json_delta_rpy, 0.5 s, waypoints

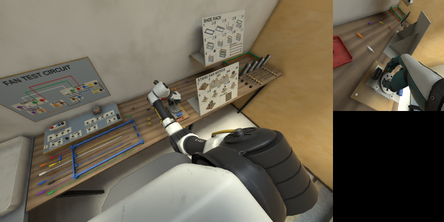R 491 -338 909, -1 0 -100, 5 -100 0, 30, tips 15 24 124, 24 69 125, 7 69 126, -10 40 66, -21 39 60. Base. Head -29 55. Camera 54 -37 1553, 50 -28 -82, -49 -87 0

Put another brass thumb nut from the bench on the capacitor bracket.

{"arm": {"position": {"x": 2.0, "y": 45.1, "z": -3.0}, "rotation": {"roll": 0.1, "pitch": -0.4, "yaw": 40.8}, "thumb": {"thumb_x": 0.2, "thumb_y": -0.1, "thumb_z": 0.0}, "index": {"index_x": 0.0, "index_y": 0.1, "index_z": 0.0}, "middle": {"middle_x": 0.0, "middle_y": 0.1, "middle_z": 0.0}, "ring": {"ring_x": 0.0, "ring_y": 0.1, "ring_z": 0.0}, "little": {"little_x": 0.5, "little_y": 0.0, "little_z": -0.5}}}
